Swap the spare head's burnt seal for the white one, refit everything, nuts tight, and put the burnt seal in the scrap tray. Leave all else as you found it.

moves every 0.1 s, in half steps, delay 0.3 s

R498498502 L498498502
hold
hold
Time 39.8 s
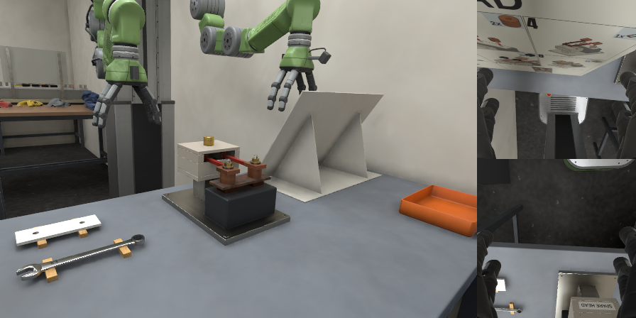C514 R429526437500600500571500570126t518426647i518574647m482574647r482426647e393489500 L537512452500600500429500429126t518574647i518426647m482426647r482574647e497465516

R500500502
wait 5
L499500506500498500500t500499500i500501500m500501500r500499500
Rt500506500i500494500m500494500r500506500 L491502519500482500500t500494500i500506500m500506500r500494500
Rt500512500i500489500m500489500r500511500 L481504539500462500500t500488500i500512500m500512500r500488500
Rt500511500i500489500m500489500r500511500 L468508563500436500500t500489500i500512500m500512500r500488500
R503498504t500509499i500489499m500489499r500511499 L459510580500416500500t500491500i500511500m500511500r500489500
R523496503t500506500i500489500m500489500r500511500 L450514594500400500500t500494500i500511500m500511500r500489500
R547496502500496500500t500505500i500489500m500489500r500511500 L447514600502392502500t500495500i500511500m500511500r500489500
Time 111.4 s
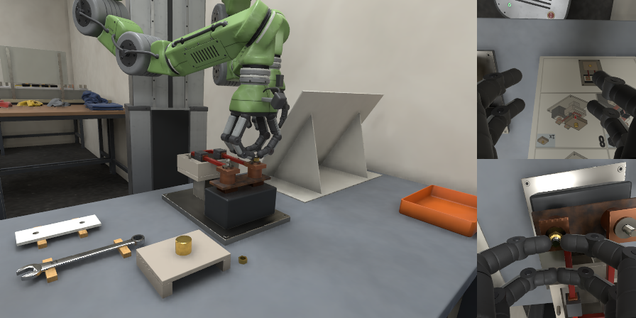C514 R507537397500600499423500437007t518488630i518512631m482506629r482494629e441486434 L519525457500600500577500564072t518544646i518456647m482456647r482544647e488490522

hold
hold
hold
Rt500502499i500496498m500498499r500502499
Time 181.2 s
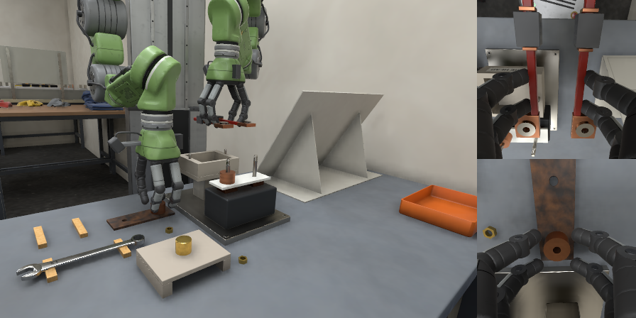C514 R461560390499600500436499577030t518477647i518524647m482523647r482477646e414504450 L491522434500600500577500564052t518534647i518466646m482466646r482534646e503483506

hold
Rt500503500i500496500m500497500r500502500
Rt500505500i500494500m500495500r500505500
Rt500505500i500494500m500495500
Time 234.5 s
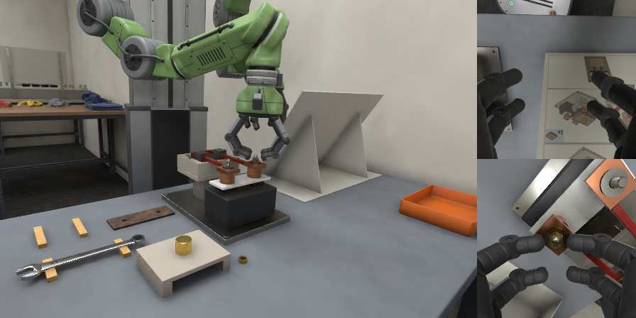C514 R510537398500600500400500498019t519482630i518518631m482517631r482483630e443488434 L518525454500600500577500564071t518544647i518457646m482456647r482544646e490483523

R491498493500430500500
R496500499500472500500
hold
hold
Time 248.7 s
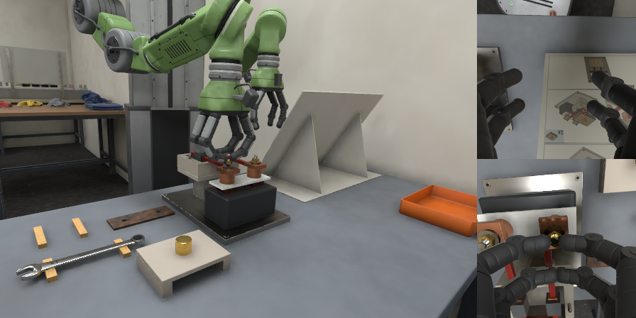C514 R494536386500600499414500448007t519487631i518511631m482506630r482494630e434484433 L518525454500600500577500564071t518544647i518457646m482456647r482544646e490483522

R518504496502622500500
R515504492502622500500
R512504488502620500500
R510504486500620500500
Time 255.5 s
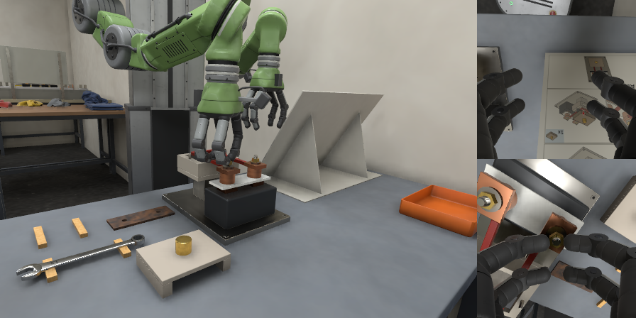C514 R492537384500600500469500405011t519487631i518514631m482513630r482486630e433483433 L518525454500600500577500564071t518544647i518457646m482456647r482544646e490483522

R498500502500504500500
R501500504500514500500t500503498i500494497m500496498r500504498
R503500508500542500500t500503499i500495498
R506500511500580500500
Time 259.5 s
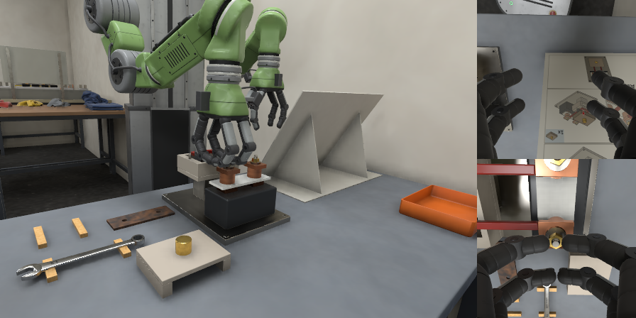C514 R493537379500600500567500426011t519486630i518513630m482509628r482491628e438496428 L518525454500600500577500564071t518544647i518457646m482456647r482544646e490483522

hold
R500498500500484500500m500502501
R504498497500456500500
R507498495500428500500
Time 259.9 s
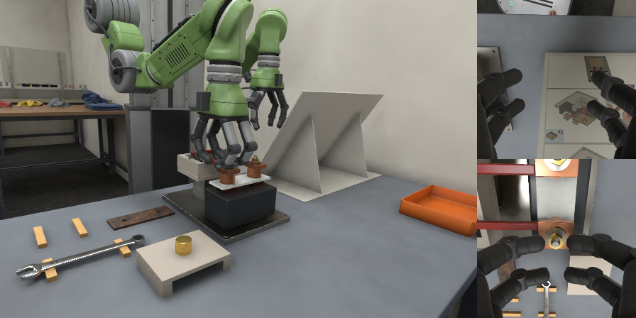C514 R493537379500600500568500426019t519482630i518517631m482516630r482484630e438496428 L518525454500600500577500564071t518544647i518457646m482456647r482544646e490483522

R511498494498404500500
R516498496498390500500
R516498500500384500500
R517498504500384500500
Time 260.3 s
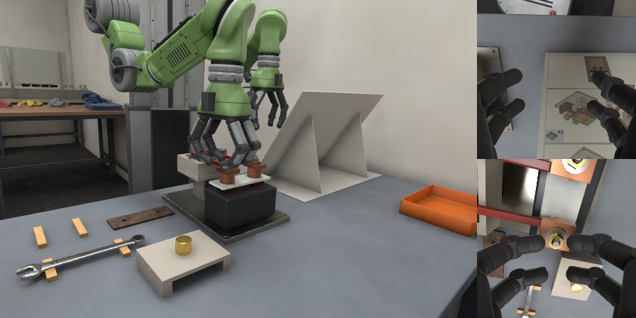C514 R494537379500600500585500448019t519482631i518517631m482517631r482483630e439495427 L518525454500600500577500564071t518544647i518457646m482456647r482544646e490483522

R515500508500384500500
R514498510500384500500
R510498513500384500500
R508498515500384500500
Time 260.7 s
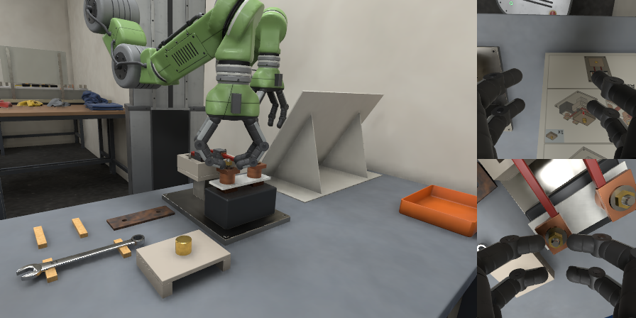C514 R498537378500600500597500525019t519482631i518517631m482517631r482483630e441493426 L518525454500600500577500564071t518544647i518457646m482456647r482544646e490483522

R506500517500384500500
R502498518500384500500
R497500519500384500500
R495498519500384498500
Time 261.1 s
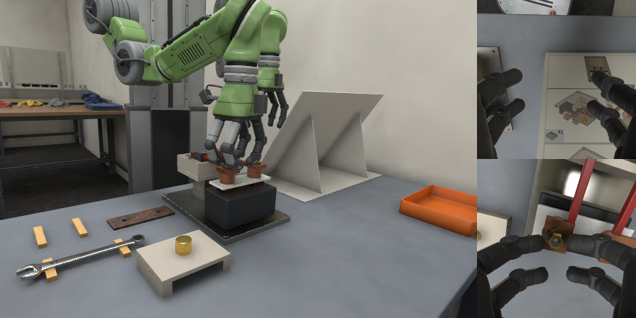C514 R500537380499600500546500589019t519483631i518517631m482517631r482483630e442491427 L518525454500600500577500564071t518544647i518457646m482456647r482544646e490483522

R493498519500384500500
R488500516500384500500
R486500512500386500500
R483500510500384500500
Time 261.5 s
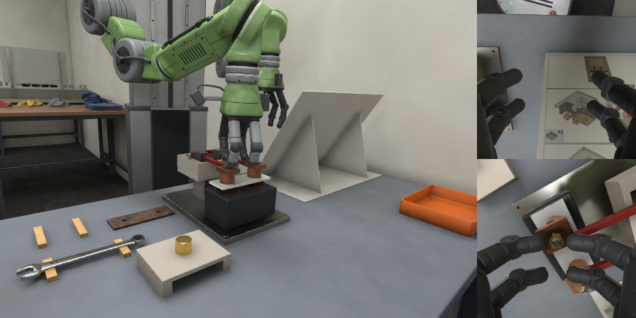C514 R501537384500600500466500594019t519483631i518517631m482517631r482483630e440490429 L518525454500600500577500564071t518544647i518457646m482456647r482544646e490483522

R481498509500384500500
R480498505500384500500
R480498501500386500500
R481500497500384500500
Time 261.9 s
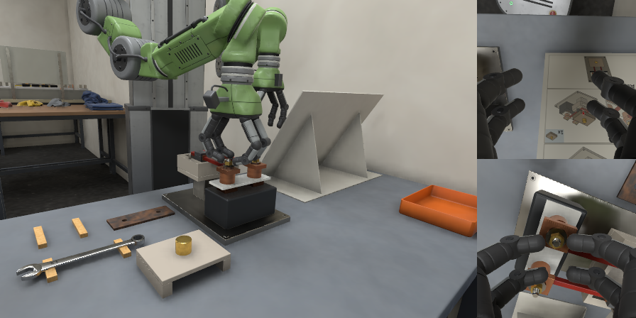C514 R498537386500600500408500538019t519483631i518517631m482517631r482483630e438488432 L518525454500600500577500564071t518544647i518457646m482456647r482544646e490483522

R483500492500384500500
R486500490500384500500
R488498488500384500500
R492498489500408500500
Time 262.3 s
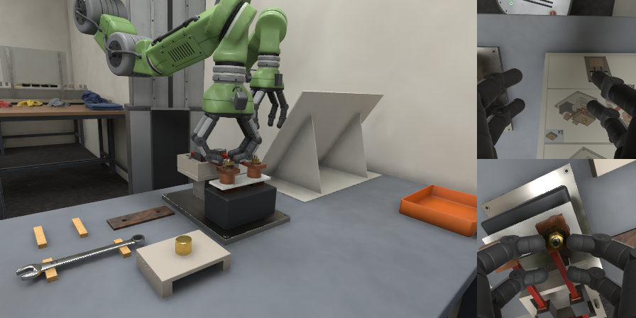C514 R495537386500600500409500458019t519483631i518517631m482517631r482483630e435486433 L518525454500600500577500564071t518544647i518457646m482456647r482544646e490483522

R495500495500454500500
hold
hold
R498498500498500500500
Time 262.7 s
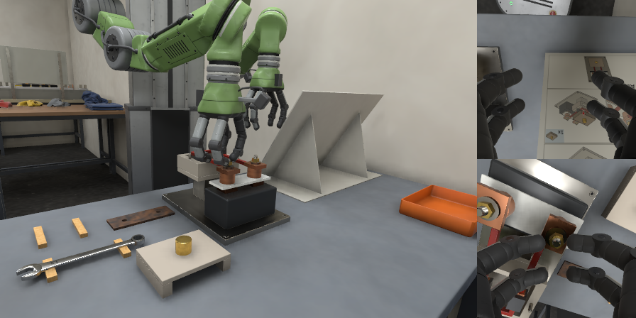C514 R492537384500600500464500407019t519483631i518517631m482517631r482483630e434483433 L518525454500600500577500564071t518544647i518457646m482456647r482544646e490483522

hold
hold
Rt500506500i500495500m500495500r500504501
hold
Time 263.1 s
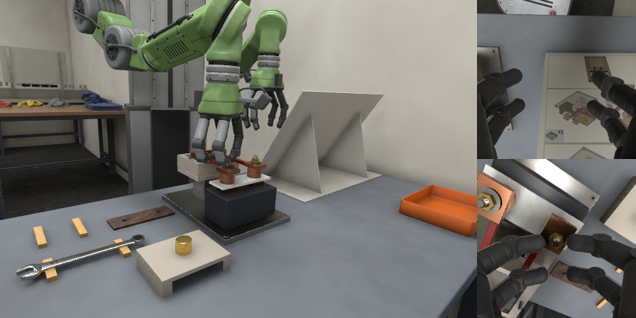C514 R492537384500600500470500405019t519483631i518517631m482517631r482483630e434483433 L518525454500600500577500564071t518544647i518457646m482456647r482544646e490483522

Ri500494500m500495500r500505500
Rt500501500i500495500m500495500r500505500
Rt500500498i500497498m500498498r500502498
Rt500502497i500495496m500496497r500504497
Rt500504497i500493495m500495496r500505496
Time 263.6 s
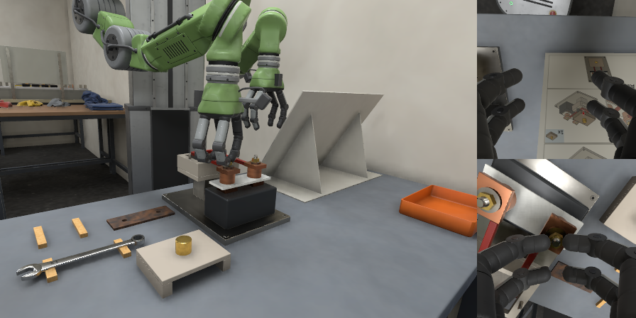C514 R492537384500600500470499405010t519487631i518513631m482513631r482487631e434483433 L518525454500600500577500564071t518544647i518457646m482456647r482544646e490483522

Rt500502499i500497498m500499499r500502499
R499500504500504500500t500503500i500496499m500499500r500502500
R499500504500514500500
R501500508500542500500i500495498m500499500
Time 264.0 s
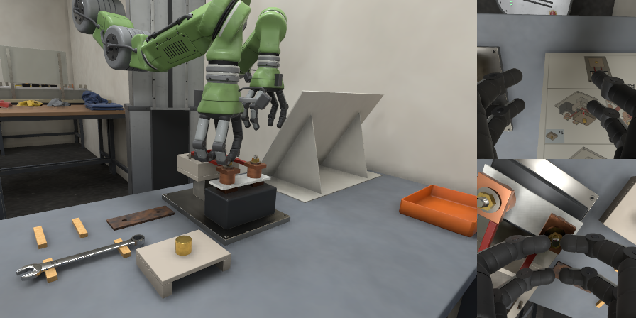C514 R492537383500600499470499405008t519487629i518511630m482509628r482491628e434483433 L518525454500600500577500564071t518544647i518457646m482456647r482544646e490483522

R506500513500582500500
R510500515500610500500
R512502512500618500500
R516502510500620498500
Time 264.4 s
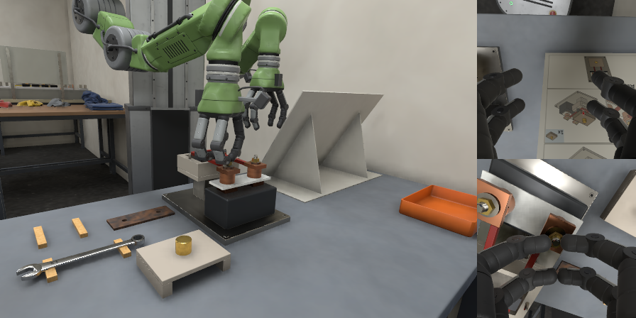C514 R492537384500600499458499409008t519488630i518512631m482508628r482493628e434483433 L518525454500600500577500564071t518544647i518457646m482456647r482544646e490483522

R517502506500620498500
R516500502502620500500
R516500498502620500500
R515502494500620500500
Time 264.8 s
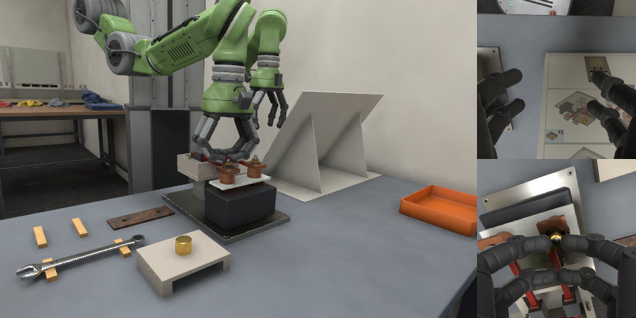C514 R495537386500600499405500468008t519488630i518512630m482508628r482493628e435486433 L518525454500600500577500564071t518544647i518457646m482456647r482544646e490483522

R515502492500620500500
R511502488500620498500
R508502485500620498500
R504502483500620500500
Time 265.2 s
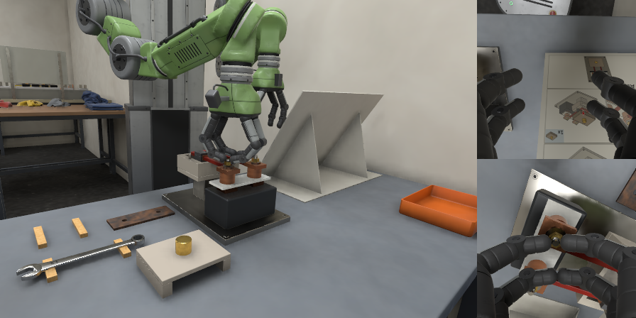C514 R499537386500600500414500551008t519488630i518512630m482508628r482493628e438489431 L518525454500600500577500564071t518544647i518457646m482456647r482544646e490483523

R500502484500620500500
R496502482500620498500
R492502483500620498500
R488502486500620500500
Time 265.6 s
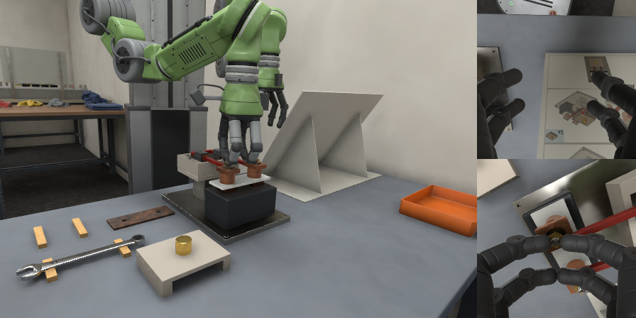C514 R501537383500600499482500598008t519488630i518512630m482508628r482493628e441490429 L518525454500600500577500564071t518544647i518457646m482456647r482544646e490483522

R486502488500620500500
R483502490500620498500
R481502495500620498500
R480502499500620500500
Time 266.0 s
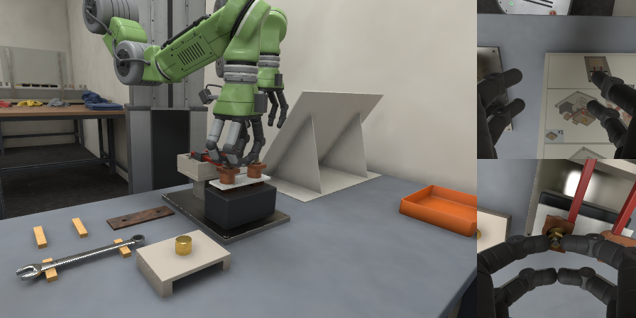C514 R500537380500600500563501578008t519488630i518512630m482508628r482493628e442492427 L518525454500600500577500564071t518544647i518457646m482456647r482544646e490483522

R480502503500620500500
R481502507500620500500
R481502511500620500500
R485502510500596500500
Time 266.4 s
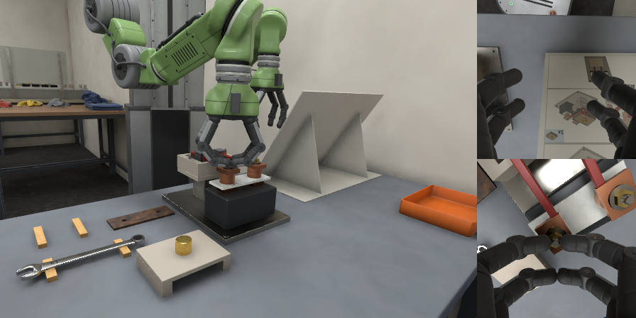C514 R497537378500600500600500503008t519488630i518512630m482508628r482493628e440494426 L518525454500600500577500564071t518544647i518457646m482456647r482544646e490483522

R491502507500550500500
hold
hold
Rt500502499i500496498
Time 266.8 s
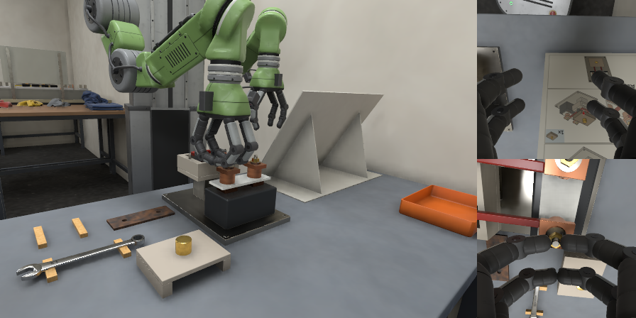C514 R493537379500600500572500430008t519488630i518512630m482508628r482493628e438496428 L518525454500600500577500564071t518544647i518457646m482456647r482544646e490483522

Rt500501500i500499499
Rt500499500i500501500m500501500r500499500
Rt500498500m500502500r500498500
Rt500497500i500502500m500503500r500497500
Rt500497500i500503500m500503500r500497500
Rt500496500i500505500m500506500r500494500
Ri500505500m500506501r500493501
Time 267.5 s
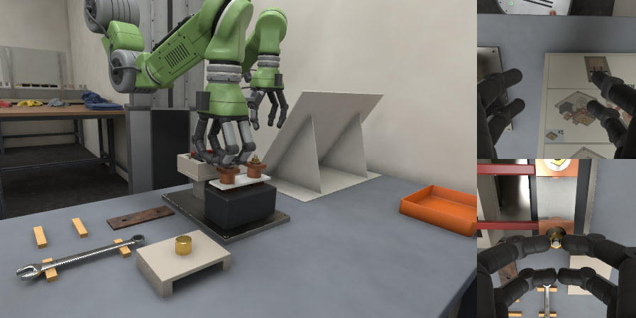C514 R493537379500600500567500426009t519487630i518512630m482508628r482492628e438496428 L518525454500600500577500564071t518544647i518457646m482456647r482544646e490483522

Ri500503500m500505502r500494502
Rm500503502
R500498500500496500500m500502502
R502498498500472500500r500499501
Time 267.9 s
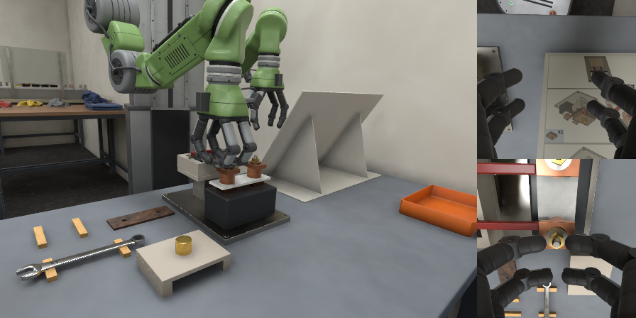C514 R493537379500600500568500426018t519483630i518517630m482514628r482487628e438496428 L518525454500600500577500564071t518544647i518457646m482456647r482544646e490483522

R505498495500442500500
R509498495500412500500
R514498496500394500500
R516498498498386500500
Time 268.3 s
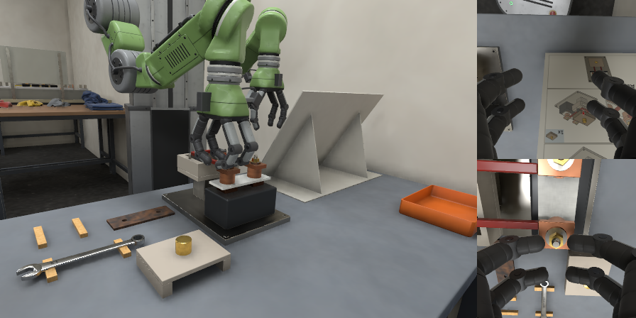C514 R493537379500600500573500432020t519482630i518518630m482517630r482483630e438496428 L518525454500600500577500564071t518544647i518457646m482456647r482544646e490483522

R516498502500384498500
R515498506500384498500
R513498508500384500500
R514498510498384500500
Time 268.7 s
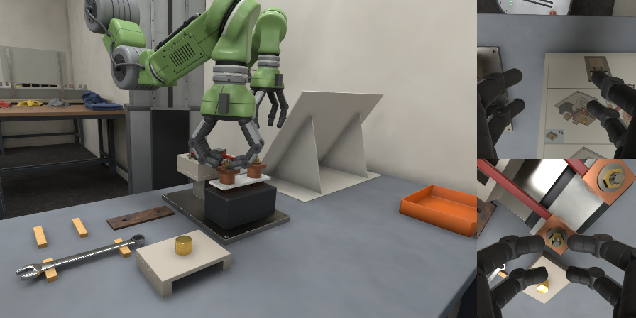C514 R496537378499600500600501495020t519482630i518518630m482517631r482483631e440494427 L518525454500600500577500564071t518544647i518457646m482456647r482544646e490483522

R512498512500384500500
R506500517500384500500
R503500520500384500500
R499500520500384500500
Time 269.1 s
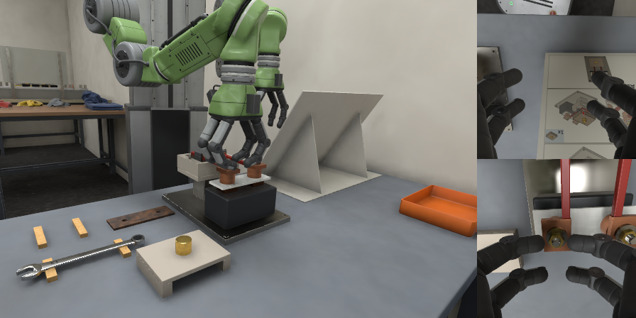C514 R500537379500600500571500570020t519482630i518518630m482517631r482483631e442492427 L518525454500600500577500564071t518544647i518457646m482456647r482544646e490483522

R497498519500386500500
R495498519500386500500
R492498517500384500500
R488500514500384500500
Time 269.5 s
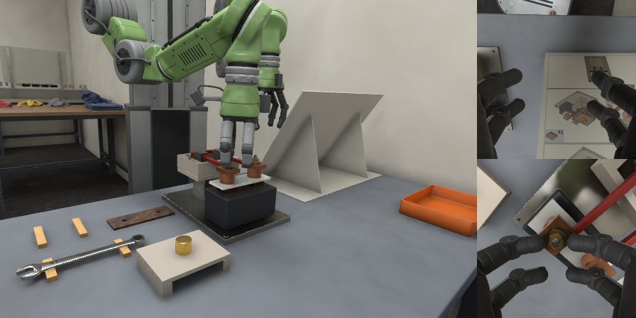C514 R501537382500600500496500600020t519482630i518518630m482517631r482483631e441490428 L518525454500600500577500564071t518544647i518457646m482456647r482544646e490483522

R483498510500384500500
R481498509500384500500
R481498507500384500500
R480500503500384500500
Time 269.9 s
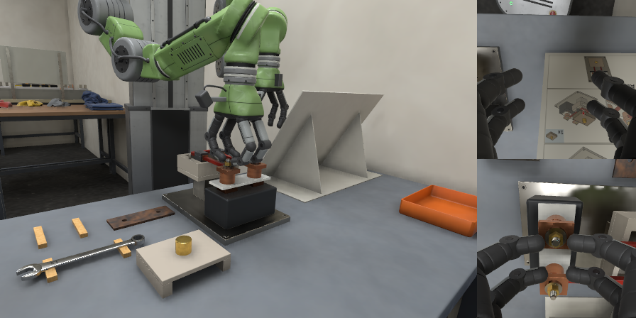C514 R499537386500600500424500565020t519482630i518518630m482517631r482483631e439489431 L518525454500600500577500564071t518544647i518457646m482456647r482544646e490483522

R482500499500386500500
R483500494500384500500
R485500492500384500500
R486498488500384500500
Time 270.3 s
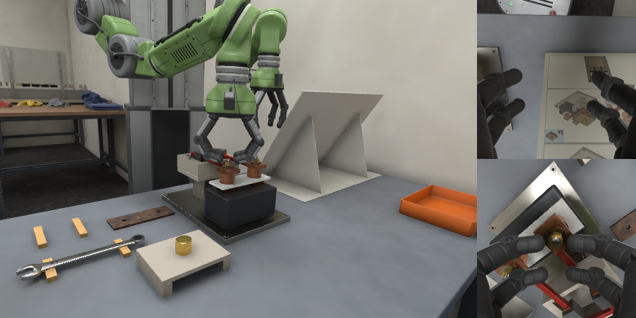C514 R496537387500600500401500487020t519482630i518518630m482517631r482483631e435487433 L518525454500600500577500564071t518544647i518457646m482456647r482544646e490483522

R488498488500392500500
R493498491500430500500
hold
R498500500500496500500
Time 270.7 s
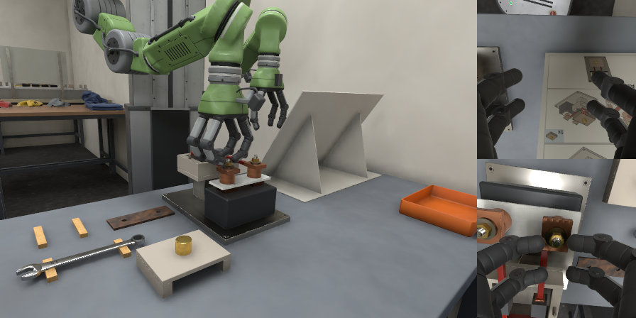C514 R493537385500600500442500418020t519482630i518518630m482517631r482483631e434485433 L518525454500600500577500564071t518544647i518457646m482456647r482544646e490483522

hold
Rt500503501i500498501m500497500r500503500
Rt500505501i500496501m500495500r500505500
Ri500495500r500505500
Rt500504500i500495500m500495500r500505500
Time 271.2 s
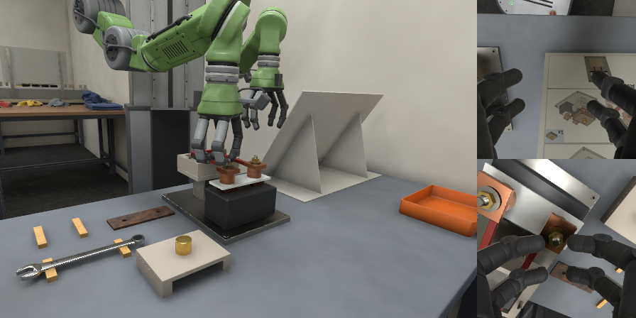C514 R492537384500600500470500405020t519482630i518518630m482517631r482483631e433483433 L518525454500600500577500564071t518544647i518457646m482456647r482544646e490483522

Rt500504500i500495500r500504500
Rt500499499i500499499m500499499r500501499
Rt500501498i500496498m500497498r500503498
Rt500501497i500495496m500497497r500503497
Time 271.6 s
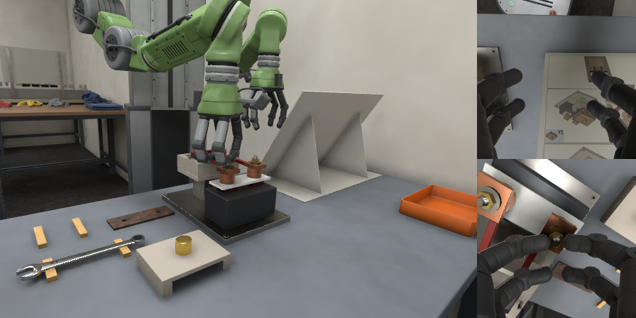C514 R492537384500600500470500405010t519487631i518513631m482512631r482488631e433483433 L518525454500600500577500564071t518544647i518457646m482456647r482544646e490483522

R500500502500502500500t500503498i500494497m500495498r500505498
R501500504500510500500t500503499i500495498
R501500506500524500500m500498500r500502500
R505500509500560500500
R508500513500596500500m500498499
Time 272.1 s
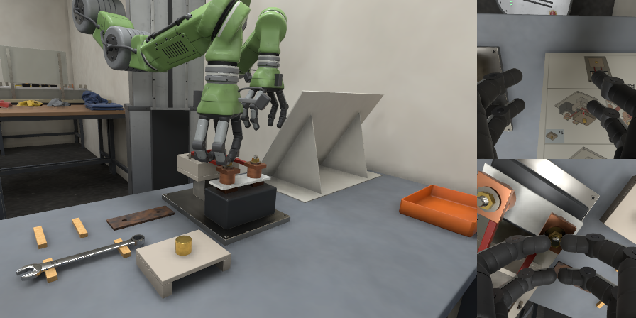C514 R492537384500600500469500405008t519488629i518512630m482508628r482492628e433483433 L518525454500600500577500564071t518544647i518457646m482456647r482544646e490483522

R512500514500616500500r500502499
R516500512500622500500
R517500508500620500500
R517500504500620500500t500503499i500493497m500497499r500503499
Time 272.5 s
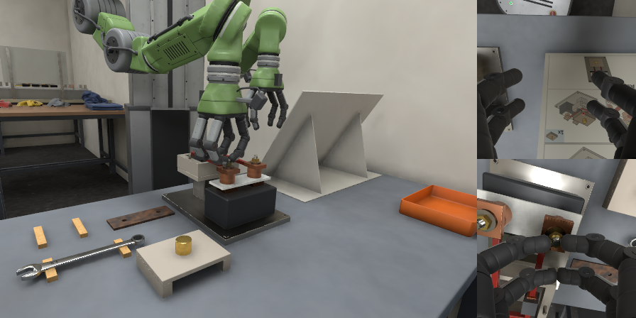C514 R493537385500600500435500424008t519488630i518512630m482507629r482493629e434485433 L518525454500600500577500564071t518544647i518457646m482456647r482544646e490483522

R518502500500620500500t500505498i500491496m500495498r500505498
R518502496500620500500t500506498
R515500492500620498500i500490495r500505497
R512502488500620498500 L498500500
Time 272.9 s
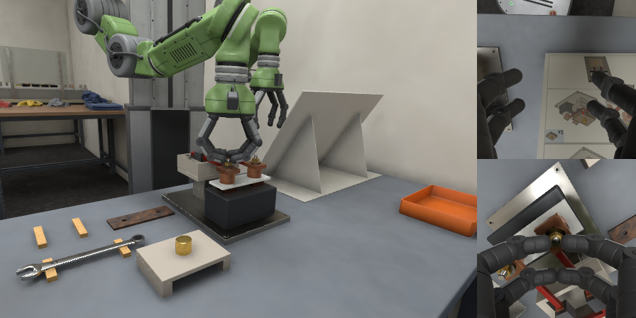C514 R496537387500600500400500500008t519488630i518512630m482507628r482493629e436488433 L518525454500600500577500564071t518544647i518457646m482456647r482544646e490483522

R508502487502620500500
R506502485502620500500t500504498i500491496m500496498r500504498
R502502484500620500500i500492496m500497499r500503499
R498502484500620500500
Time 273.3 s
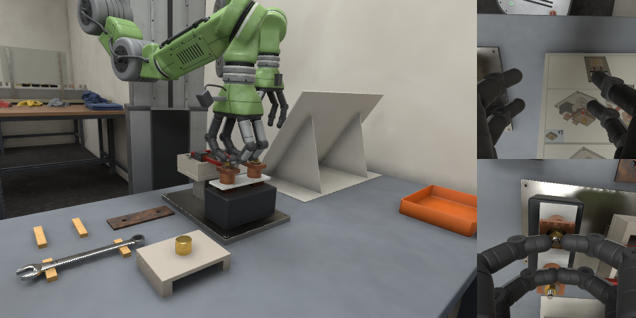C514 R500537385500600499435501576007t519489630i518512631m482506629r482494629e439489430 L518525454500600500577500564071t518544647i518457646m482456647r482544646e490483523

R494502483500620498500t500504498
R490502485500620498500i500493496
R486502488500620500500r500503498
R484502490500620500500
